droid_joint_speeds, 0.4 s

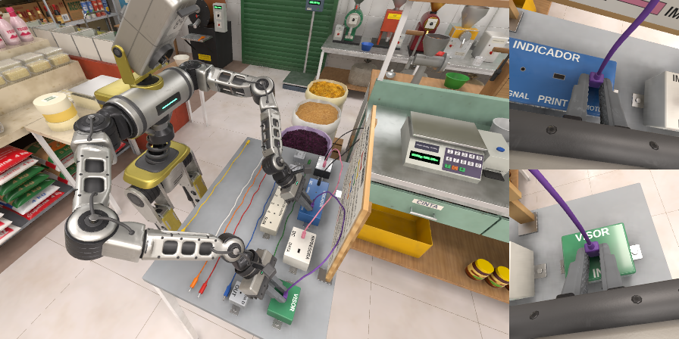R joints 81 49 -108 83 40 -34 67, 623 -299 63, 71 1 -70, 1 -100 0, 15. L joints 89 7 -121 73 45 -52 97, 620 25 69, 71 1 -70, 1 -100 0, 15. Torso joints 465. Base. Camera 638 -545 747, -28 67 -69, 92 39 1

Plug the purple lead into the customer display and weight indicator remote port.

[0.03, 0.04, 0.01, 0.07, 0.01, -0.04, -0.01, 0.76, 0.06, 0.02, -0.03, 0.09, 0.00, -0.03, 0.06, 0.76, 0.013, 0.000, 0.000, 0.000]
